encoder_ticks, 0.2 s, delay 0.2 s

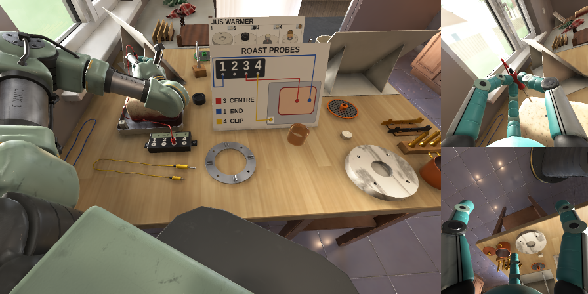R joints 113 81 -85 118 -132 146 97, 334 -427 1124, 0 0 -100, 42 91 0, 142, tips 0 -82 147, 71 41 147, -71 41 147. L joints 100 59 -127 114 71 -155 -84, 526 542 1105, 47 88 4, 88 -47 0, 8, tips 0 15 147, 7 -7 145, -8 -7 144. Torso joints 388. Base. Head 25 51. Camera 92 36 1417, 57 27 -78, 43 -90 0
3329,2970,1081,3390,546,3714,3146,142,0,-82,147,71,41,147,-71,41,147,3189,2714,603,3347,2853,285,1095,8,0,15,147,7,-7,145,-8,-7,144,388,0,0,2048,2336,2628

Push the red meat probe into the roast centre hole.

3330,2972,1080,3389,545,3714,3142,142,0,-82,147,71,41,147,-71,41,147,3188,2714,605,3349,2857,278,1099,0,0,10,144,6,-4,143,-7,-4,143,388,-1,15,2023,2336,2628
